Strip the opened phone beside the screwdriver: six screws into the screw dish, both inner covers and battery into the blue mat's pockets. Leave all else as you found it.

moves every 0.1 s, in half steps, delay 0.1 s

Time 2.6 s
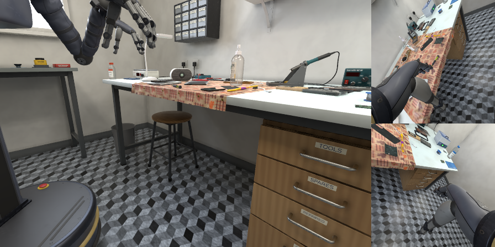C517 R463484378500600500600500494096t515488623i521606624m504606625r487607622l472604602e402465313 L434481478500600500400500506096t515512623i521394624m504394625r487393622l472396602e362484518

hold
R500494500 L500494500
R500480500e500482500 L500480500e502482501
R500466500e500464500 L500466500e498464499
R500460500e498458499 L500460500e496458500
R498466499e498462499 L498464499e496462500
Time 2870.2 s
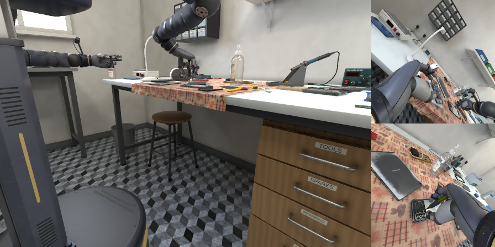C517 R502508491515599504598485513022t516528624i524565625m506566625r490540566l479539560e514449418 L403486529597500475475500403035t515478624i524428625m506428625r490460566l478461559e312483448

R500510500498522499500
hold
hold
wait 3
Rt499503500i500496500m500496500
hold
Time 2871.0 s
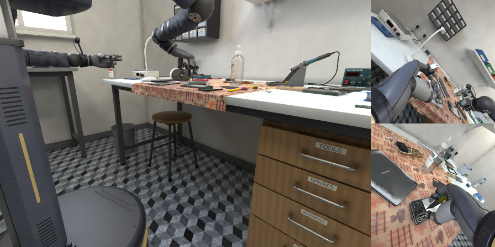C517 R502508492516599502599484499022t516528624i524565625m506566625r490540566l479539560e510451423 L403486529597500475475500403035t515478624i524428625m506428625r490460566l478461559e312483448

Rt500503500i500496500
Rt500503500i500496500m500496500
Ri500496500
Rt500503500i500496500m500496500
Rt500503500i500498500m500496500
Rt500503501i499501500
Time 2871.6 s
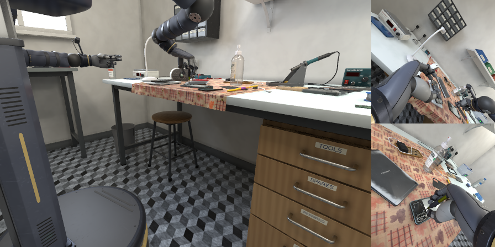C517 R502508492516599502599484499011t515533624i524559625m506559625r490540566l479539560e510451423 L403486529597500475475500403035t515478624i524428625m506428625r490460566l478461559e312483448

Rt500503501
Rt500501500i499498500
Rt501508497i499493498m500496498r500500498l500500498
Rt501514494i499490497m500493497r500500497l501500497
R499510497499500502500t501516493i499490496m500492496
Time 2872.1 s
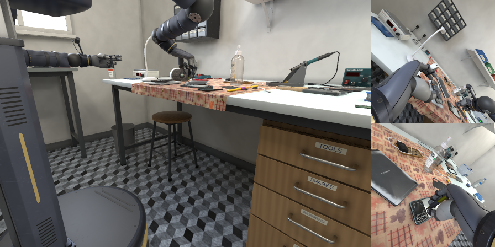C517 R502508492516599502599484499006t515536624i523559626m506557625r490540565l479539559e510451423 L403486529597500475475500403035t515478624i524428625m506428625r490460566l478461559e312483448

R499514497t501516494i498489497r500500497l501501497
R499516497499498502500r500500497
R499516497499492502500l500500498
R500516496497488501500t502516494i498490496m500493497r500500497l500500498
R499516494497486501500
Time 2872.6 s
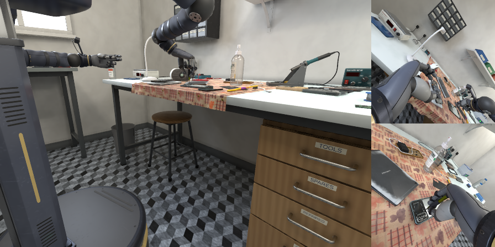C517 R502508492516599503599484501003t515538623i524557626m506554624r491540561l479540555e510451422 L403486529597500475475500403035t515478624i524428625m506428625r490460566l478461559e312483448

R500516496499482502500m499494498r500501497l500501498
R500516496498478503500
R500516496496474502500
R502516494497470501500i497489496r499501499l500501498
R500516493499468502500e520486472
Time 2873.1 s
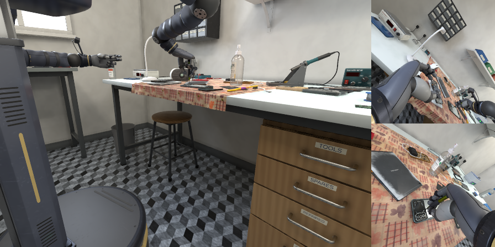C517 R502508491515599505597484518002t516538624i525557626m505553624r491541557l479540553e514450418 L403486529597500475475500403035t515478624i524428625m506428625r490460566l478461559e312483448

R502516494499466502500
R502516494497466501500t500514495m501497498r500501499l500501499
R502516494497466501500
R502516494496466502500t500513495i498490496r500501499
R502516494496464502500m500497499
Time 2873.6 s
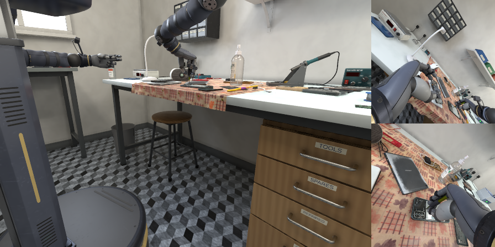C517 R503508491514599510587483547002t516538624i524557626m506553624r490542556l478542551e519445410 L403486529597500475475500403035t515478624i524428625m506428625r490460566l478461559e312483448

R502516494497464501500t500512496
R500516496497466501500e516482472
R500516496497466501500e516480472
R502516494497464501500e514482471
R502516494499464502500
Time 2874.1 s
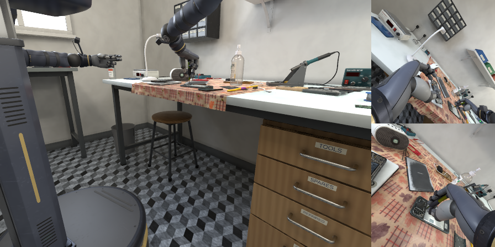C517 R503508491510599513567483572002t516538624i525557626m506553624r490543556l478542550e524440402 L403486529597500475475500403035t515478624i524428625m506428625r490460566l478461559e312483448

R502516494498466503500t500511496
R500516496496466502500
R502516497497466501500t500510497m500497499
R502516497497466501500
R502516494497468501500
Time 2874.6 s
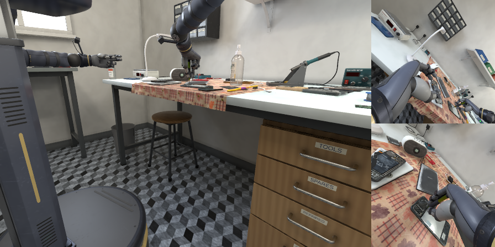C517 R503508491506599516540483590002t516538624i525557626m506553624r490543556l478542550e527435395 L403486529597500475475500403035t515478624i524428625m506428625r490460566l478461559e312483448

R502516494497470501500i497491497m500498499
R502516497498472503500t500509497
R502516497496476502500t500507497i497492497
R500516496497480501500t500507498m500499500e504482505
R500516496497484501500
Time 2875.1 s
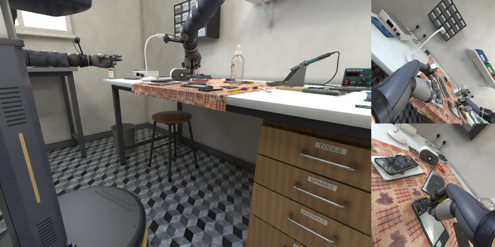C517 R503508491501599516515484598003t516538624i524557626m506554625r490543556l478542550e529430392 L403486529597500475475500403035t515478624i524428625m506428625r490460566l478461559e312483448

R502516497497488501500t500510497i498490496m500498499
R502516497497492501500
Rt500509497
Ri498491497
hold
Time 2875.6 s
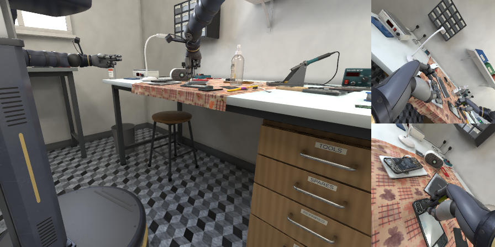C517 R503508491500599517505483599003t516538624i524557626m506553624r490543556l478542550e529427393 L403486529597500475475500403035t515478624i524428625m506428625r490460566l478461559e312483448

hold
Rt500504499i499495499m500499500
R500514496t500499500i500500499m500499500
Rt500498500i500501500m500501500
Rt500497500i500503500m500503500
